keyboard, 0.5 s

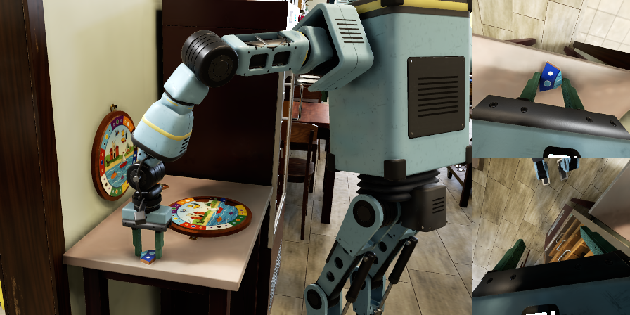R 369 239 1532, 0 100 0, -85 0 -53, 110. L -199 553 957, 1 100 0, -98 1 21, 44. Base. Camera 569, 1 30 95, 100 -4 0

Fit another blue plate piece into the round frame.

L> d1 r11 w1 x5
